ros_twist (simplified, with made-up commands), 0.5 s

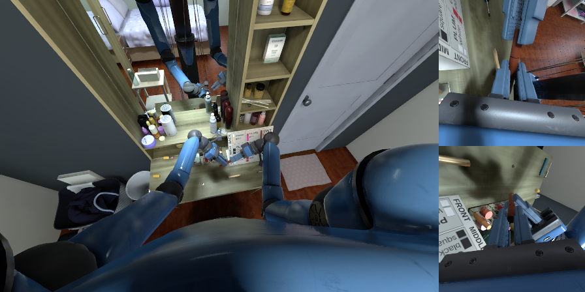R 445 -158 174, 0 77 -64, -44 58 69, 13. L 448 -111 142, -50 -62 -60, -87 32 38, 13. Base. Camera 98 -13 893, 52 -10 -85, -19 -98 0

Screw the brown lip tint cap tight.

right_twist: {linear: {x: 0.000, y: 0.001, z: 0.001}, angular: {x: 0.00, y: 1.57, z: -1.34}}
right_gripper: {position: 0.000}
left_twist: {linear: {x: 0.000, y: 0.000, z: 0.000}, angular: {x: 0.00, y: 0.00, z: 0.00}}
left_gripper: {position: 0.000}
cmd_vel: {linear: {x: 0.000, y: 0.000}, angular: {z: 0.000}}
